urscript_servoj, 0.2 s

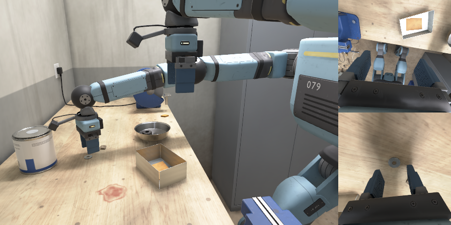R joints 89 2 -115 21 113 -80 -11, 853 -184 41, 0 0 -100, 47 -88 0, 50. L joints 107 20 -90 89 106 -96 70, 588 47 292, 0 0 -100, 0 -100 0, 94. Torso joints 280. Camera 689 542 380, -15 -94 -30, -99 15 -1
servoj([1.5458, 0.0396, -2.0052, 0.3684, 1.9756, -1.3973, -0.1935]) # right
rq_move(119) # right
servoj([1.8754, 0.3557, -1.5693, 1.5554, 1.8558, -1.6812, 1.2171]) # left
rq_move(0) # left
set_torso([0.280])

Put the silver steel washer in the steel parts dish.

servoj([1.5460, 0.0375, -2.0059, 0.3644, 1.9745, -1.3967, -0.1935]) # right
